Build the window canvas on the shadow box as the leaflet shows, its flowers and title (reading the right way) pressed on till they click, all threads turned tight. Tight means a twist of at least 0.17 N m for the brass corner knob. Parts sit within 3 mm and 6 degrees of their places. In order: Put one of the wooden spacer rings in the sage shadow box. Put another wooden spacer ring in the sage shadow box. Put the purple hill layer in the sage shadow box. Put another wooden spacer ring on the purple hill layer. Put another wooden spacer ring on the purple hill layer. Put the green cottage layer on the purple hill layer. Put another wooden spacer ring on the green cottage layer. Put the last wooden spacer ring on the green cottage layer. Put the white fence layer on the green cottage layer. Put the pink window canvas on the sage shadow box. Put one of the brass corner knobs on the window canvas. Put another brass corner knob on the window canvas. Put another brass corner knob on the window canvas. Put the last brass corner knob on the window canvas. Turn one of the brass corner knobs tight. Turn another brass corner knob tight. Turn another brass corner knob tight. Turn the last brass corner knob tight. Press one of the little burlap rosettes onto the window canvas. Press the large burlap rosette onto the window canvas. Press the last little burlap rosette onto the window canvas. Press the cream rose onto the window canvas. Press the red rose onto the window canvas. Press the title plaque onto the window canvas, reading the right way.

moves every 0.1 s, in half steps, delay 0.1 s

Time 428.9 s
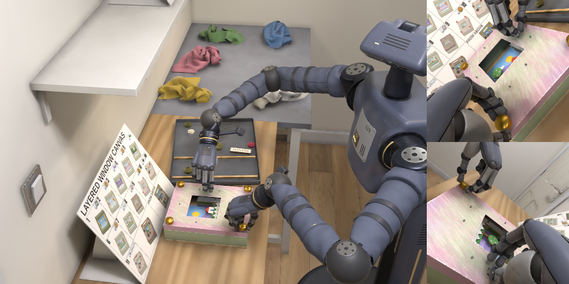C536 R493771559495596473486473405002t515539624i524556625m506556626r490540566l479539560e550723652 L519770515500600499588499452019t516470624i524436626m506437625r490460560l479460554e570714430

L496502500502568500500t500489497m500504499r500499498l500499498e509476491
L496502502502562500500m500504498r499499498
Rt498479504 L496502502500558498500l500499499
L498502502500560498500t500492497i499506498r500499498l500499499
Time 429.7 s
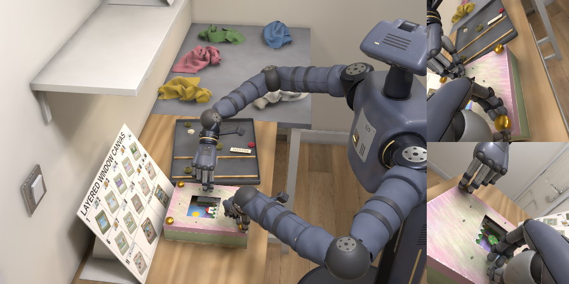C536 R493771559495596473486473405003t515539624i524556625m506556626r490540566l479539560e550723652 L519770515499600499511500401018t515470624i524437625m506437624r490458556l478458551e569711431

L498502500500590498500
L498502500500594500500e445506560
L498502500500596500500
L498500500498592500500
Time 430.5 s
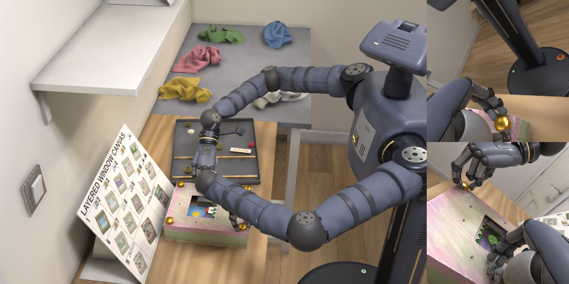C536 R493771559495596473486473405002t516539624i524556625m506556626r490540566l479539560e550723652 L519770515499600500412500453019t515471624i524437625m506437624r490458556l478458551e551714453

L498502500500500500500
Lt501490498m500504499r500499500
Lt502489497i499505499
Lt501494498i500502499m500502499
Rt497478503 Lt500500499i500499500m500499500r500501500
L498500500500496500500t500502500i500498500m500498500
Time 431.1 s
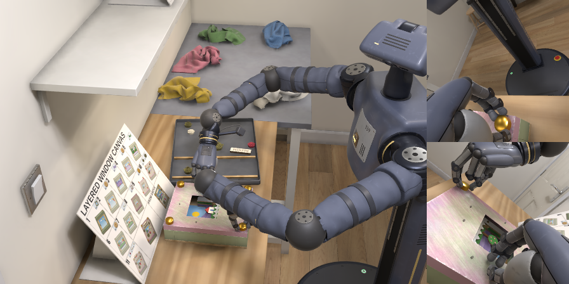C536 R493771559495596473486473405003t515539624i524556625m506556626r490540566l479539560e550724652 L519770515500600500411500454018t515471624i524438625m506437625r490457556l478458551e551714454

L498500500500494500500t500503500i500497500m500497500
L496500502500474500500t500503500i500496500m500496500
L496500502500444500500t500504500i500494500m500495500r500501502l500501501
L496500500500418500500r500501504l500502504e541496437
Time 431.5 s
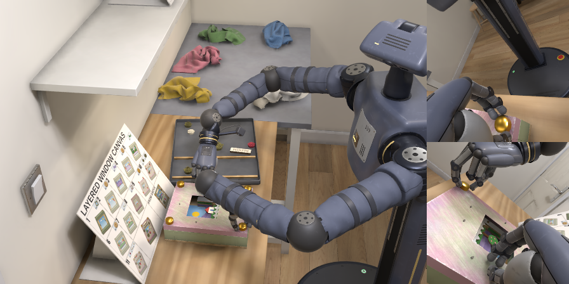C536 R493771559495596473486473405003t515538623i524556625m506556626r490540566l479539560e550724652 L519770515499600500415500447025t515474624i524434625m506434625r490458556l478458551e552714453

L496500500500406500500l500501503
L496500500500402500500r500501506l501501506
Rt497479504 L496502500502402500500
L496502502502408500500m500499501r500500504e552486446
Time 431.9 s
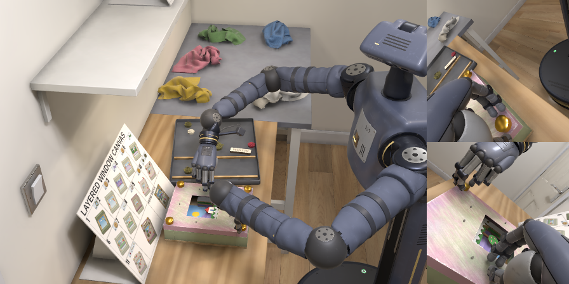C536 R493771559495596473486473405003t515538623i524556625m506556626r490540566l479539560e550724652 L519769515499600499465499406032t514477624i524430625m506430625r490459561l478460555e561713439

L496500502502416500500r500500502
L496500502502426500500l500500501
L498502502502434500500r500500501e524478478
Rt498479503 L498502500500438500500
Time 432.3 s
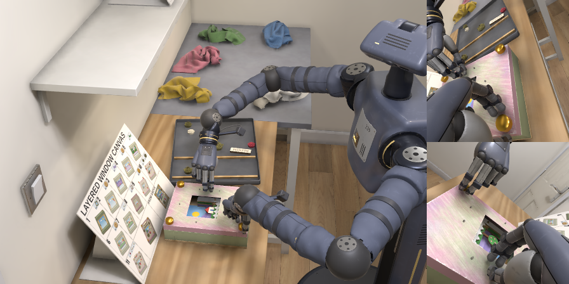C536 R494770559495596473486473405003t515539624i524556625m506556626r490540566l479539560e550723652 L519769515500600499526499403032t514477624i524430625m506429626r490460565l479461559e570710430

L496502500500442500500
L496502502500442500500
L496502502500442500500
L496502500500438500500
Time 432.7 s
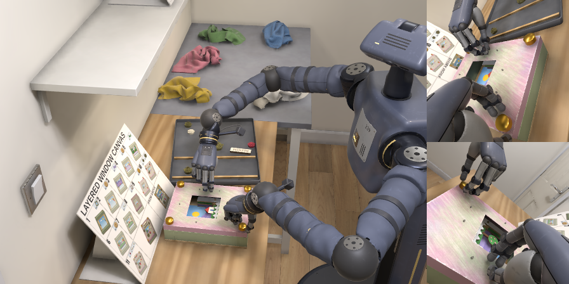C536 R494771559495596473486473405003t515539624i524556625m506556626r490540566l479539560e550723652 L519769515500600499564500423032t514477624i524430625m506429626r490460566l479461559e572708428

L496502500500432498500
L496502502500422500500
L494504502500414500500e459522539
L494504502500412500500
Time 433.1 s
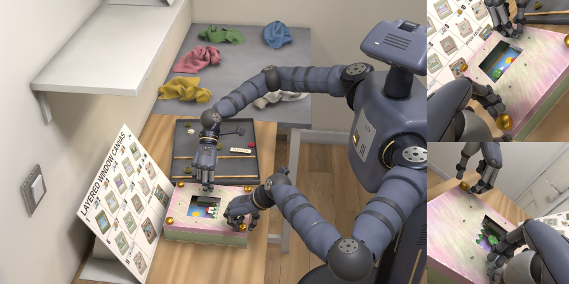C536 R494771559495596473486473405003t515539624i524556625m506556626r490540566l479539560e550723652 L519769515500600500593500464032t514477624i524430625m506429626r490460566l479461559e570712430

L496506502498414498500
L498504502498436500500e456514553
L496504504498468500500
hold
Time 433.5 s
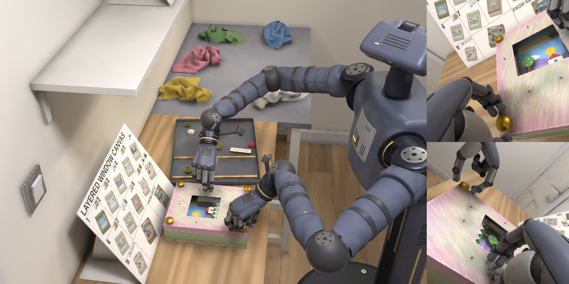C536 R493771559495596473486473405002t515539624i524556625m506556626r490540566l479539560e550723652 L519770515500600500598500521032t514477624i524430625m506429626r490460566l479461559e560716441

Rt498478503
L498502500
Lt501496500i500505500m500506500
L496502500
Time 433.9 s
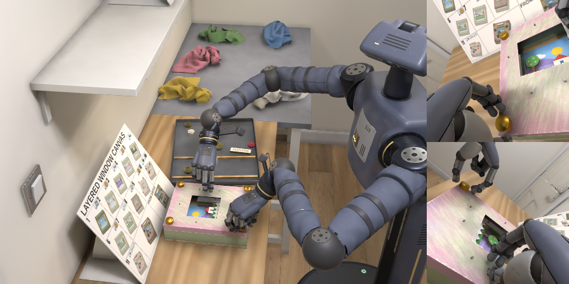C536 R493771559495596473486473405003t515538624i524556625m506556626r490540566l479539560e550723652 L519770515500600500597500525032t514477624i524430625m506429626r490460566l479461559e559716442

Lt500496500i500505500m500506500
Lt500497500i500505500m500505499
L496502502500502498500t500497500
Lt500496500i500501500m500502500
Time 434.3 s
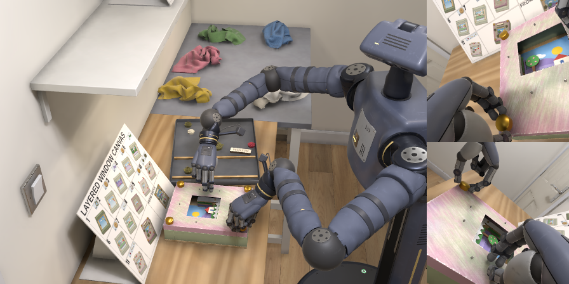C536 R493771559495596473486473405003t515538624i524556625m506556626r490540566l479539560e550724652 L519770515500600500597500524022t515473624i524436626m506436625r490460566l479461559e559716442

L496502502500504500500t500497499i499502499m500501499
L498502502500504500500t501493498i499504498m500503498r500500498l500500498
L498502500500522500500t501490497i499506498m500505498r500500497
L496502500500554500500l501500497
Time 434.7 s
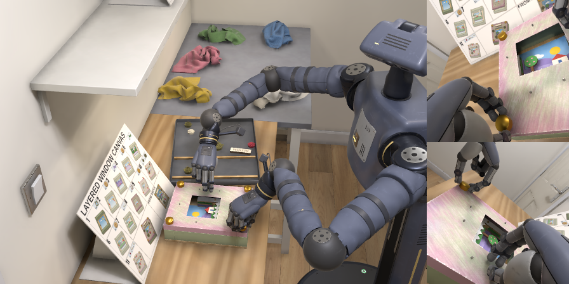C536 R493771559495596473486473405003t515538624i524556625m506556626r490540566l479539560e550724652 L519770515500600500598500522019t515472624i524436625m506438625r490460565l479461559e559716442

L496502500500578500500i499506499r500500497
L498502502500588500500m500503499r500500497l501499498e548474449
L498502502500588498500m500504499l500500498
L498502502500582498500i499507498r500500497l500500498
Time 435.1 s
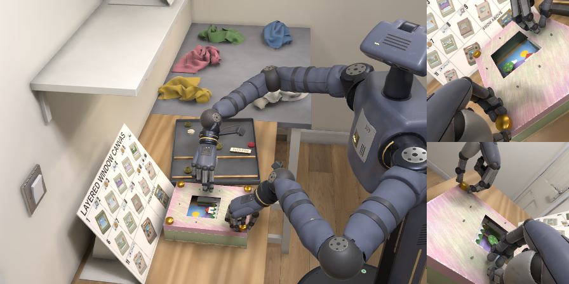C536 R493771559495596473486473405003t515538624i524556625m506556626r490540566l479539560e550724652 L519770515500600499596500473018t516471624i524436626m506439625r491460562l479460556e568713432

L498502502502572498500l500500498
L498502500502564500500t499491498r500499497l500499498
L498502500502560498500
L498502500500558498500r499499498l500499498
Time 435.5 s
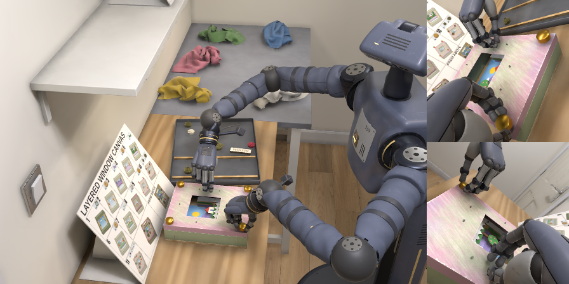C536 R493771559495596473486473405003t515538624i524556625m506556626r490540566l479539560e550724652 L518770515499600499568500427018t516470624i524437626m506438625r491460559l479460553e572708428

L498502500500558498500e492494505
L500502500500560498500
L500502500500566498500m500505498r500498499l500499499
Rt497479504 L500502500500574498500
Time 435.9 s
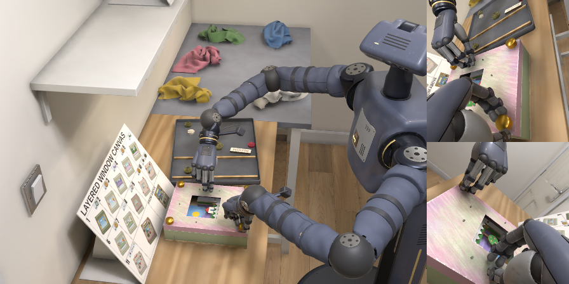C536 R493771559495596473486473405003t515538624i524556625m506556626r490540566l479539560e550723652 L518770515499600500532500405018t515470624i524436626m506438625r490459557l478459552e570707429

L500504500500584498500
L500504500498592498500e450518552
L500502500498596498500
R500530504 L498502500498598498500t501493498i499506498e445504568
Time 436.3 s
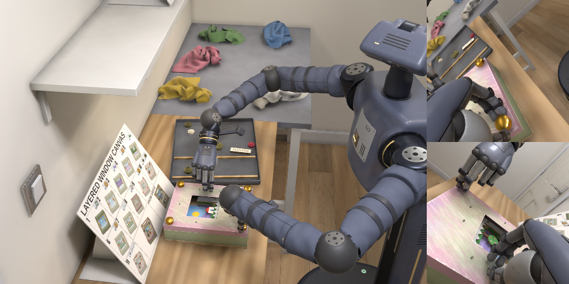C536 R493770559495596473486473405002t515539624i524556625m506556626r490540566l479539560e550723652 L518770515499600500473500404018t514470624i524437625m506438625r490457556l478458551e563712437

Rt497478503 L498502500500594498500t501495499i500504499m500504498
L498502498500586500500t502494499
L498502498498562500500e471492546
L498502498498530500500i499503499
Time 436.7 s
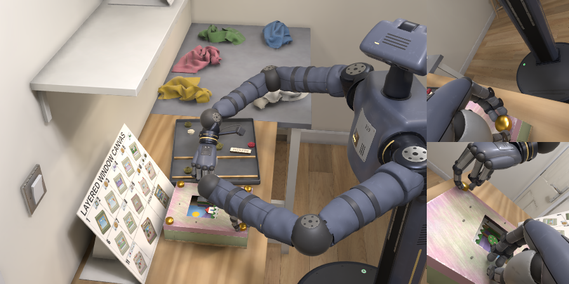C536 R493770559495596473486473405002t516539624i524556625m506556626r490540566l479539560e550723652 L519770516499600501418500442019t514472624i524438625m506438625r490457556l478458551e552713451

Rt497478502
L496502498t502491498i499503499
Lt502490497i499504499m500504498
R502528506 L496502500t501495499i500502500m500502500
